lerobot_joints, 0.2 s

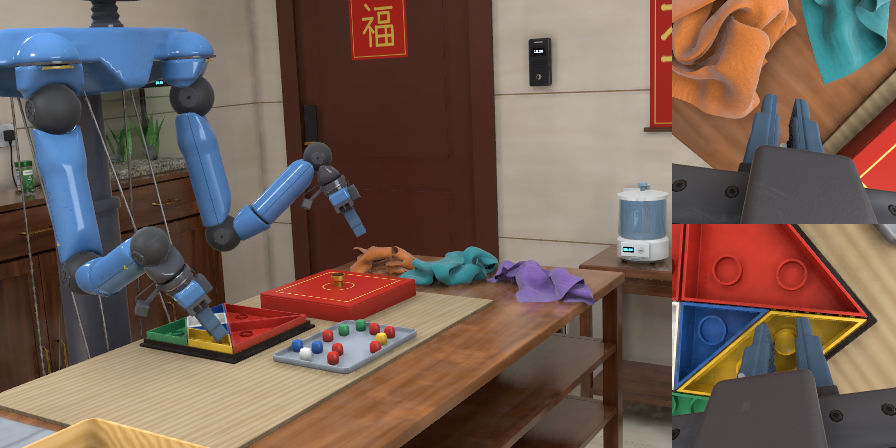R joints 15 5 110 31 -103 -64, 498 -208 875, 26 45 -85, 86 -51 0, 22. L joints 36 2 130 0 -106 -2, 414 454 952, 35 26 -90, 55 -83 -2, 13. Torso joints 663. Base. Camera 1698 -1468 1386, -57 80 -18, 82 57 -6
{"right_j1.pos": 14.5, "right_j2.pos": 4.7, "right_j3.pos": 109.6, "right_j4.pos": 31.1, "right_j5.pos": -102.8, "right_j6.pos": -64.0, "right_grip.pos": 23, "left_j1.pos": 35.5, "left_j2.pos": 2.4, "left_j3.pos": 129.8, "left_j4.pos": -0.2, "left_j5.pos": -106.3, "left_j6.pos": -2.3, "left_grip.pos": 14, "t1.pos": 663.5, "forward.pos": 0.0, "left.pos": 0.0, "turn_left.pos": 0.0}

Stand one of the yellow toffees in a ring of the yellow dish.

{"right_j1.pos": 14.5, "right_j2.pos": 4.3, "right_j3.pos": 108.4, "right_j4.pos": 30.9, "right_j5.pos": -101.5, "right_j6.pos": -64.8, "right_grip.pos": 39, "left_j1.pos": 35.5, "left_j2.pos": 2.4, "left_j3.pos": 129.8, "left_j4.pos": -0.2, "left_j5.pos": -106.3, "left_j6.pos": -2.3, "left_grip.pos": 14, "t1.pos": 663.5, "forward.pos": 0.1, "left.pos": 0.0, "turn_left.pos": 0.0}
